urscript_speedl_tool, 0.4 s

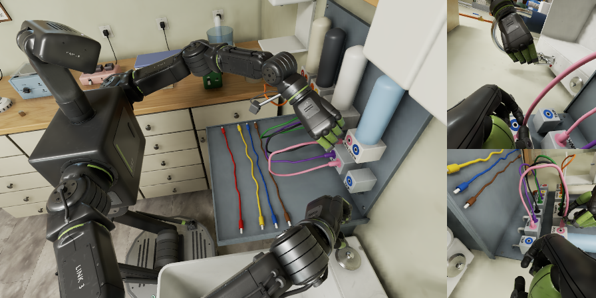R 206 513 235, 72 70 -2, 2 0 100, 6, tips 17 32 107, 18 62 108, 7 43 74, -10 40 66, -22 39 60. L 226 443 424, 62 78 0, -11 9 99, 0, tips 19 -34 108, 20 -50 108, 7 -45 63, -11 -43 55, -22 -42 51. Base. Camera 676, -7 72 69, 100 9 0

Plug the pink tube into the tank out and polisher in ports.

speedl(in_tool([0.000, 0.000, 0.000, 0.00, 0.00, 0.00]), a=5) # right
rq_move(240) # right
set_thumb([0.000, 0.000, 0.000]) # right
set_index([0.000, 0.000, 0.000]) # right
set_middle([0.000, 0.000, 0.000]) # right
set_ring([0.000, 0.000, 0.000]) # right
set_little([0.000, 0.000, 0.000]) # right
speedl(in_tool([-0.026, 0.000, 0.024, 0.01, -0.06, 0.00]), a=5) # left
rq_move(255) # left
set_thumb([0.000, 0.000, 0.000]) # left
set_index([0.000, 0.000, 0.000]) # left
set_middle([0.000, 0.000, 0.000]) # left
set_ring([0.000, 0.000, 0.000]) # left
set_little([0.000, 0.000, 0.000]) # left
set_base([0.000, 0.000, 0.000])
